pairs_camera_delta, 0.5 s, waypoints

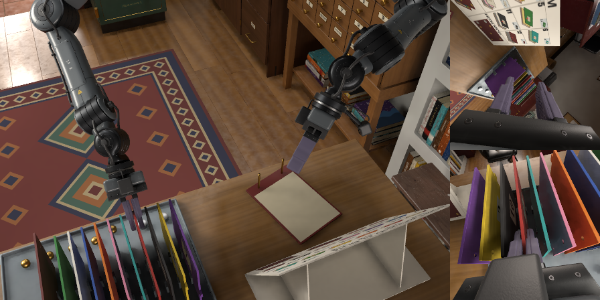R -213 180 1133, 29 96 -1, -93 28 -24, 9. L 148 30 974, -46 87 16, -21 7 -97, 40. Base. Camera 1081, -2 -68 -73

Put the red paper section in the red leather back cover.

R: position x=+5 y=-113 z=-120 rotation rx=-0.9 ry=-2.7 rz=+0.0 grip=-9 | L: position x=+10 y=+7 z=+11 rotation rx=+0.2 ry=-0.5 rz=-1.2 | base forward=+0 left=+0 turn_left=+0.0
